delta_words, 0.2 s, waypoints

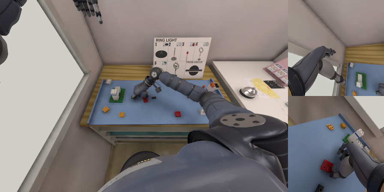R -27 562 397, 1 100 1, -97 1 -26, 27, tips 16 18 106, 16 76 108, 6 44 74, -10 40 66, -22 39 59. L -198 117 493, 0 100 0, 56 0 -83, 96, tips 15 12 123, 21 -106 124, 4 -106 125, -13 -107 122, -28 -104 102. Head -24 53. Camera 1429, 0 80 60, 100 0 0

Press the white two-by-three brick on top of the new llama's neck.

R left 12 down 4 away 6 tipaway 0 open 1t499500501i500500499m500500500l500500500 L left 1 down 1 away 2 tipaway 0
